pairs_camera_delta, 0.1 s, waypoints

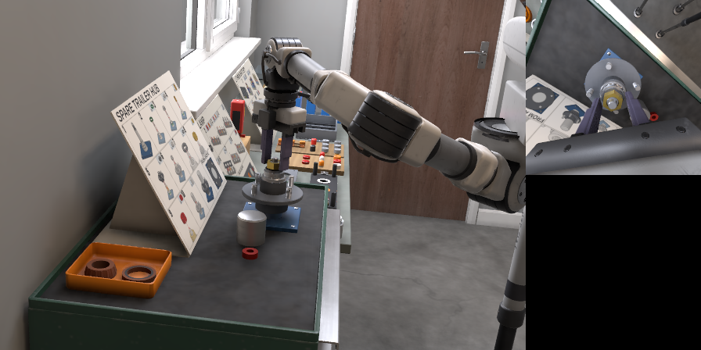R 26 -29 1423, -8 94 32, 69 28 -66, 42. Base. Camera 567, 7 -94 -33

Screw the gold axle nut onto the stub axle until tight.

position x=+0 y=+0 z=+1 rotation rx=+4.6 ry=-54.7 rz=-19.0 | base forward=+0 left=+0 turn_left=+0.0
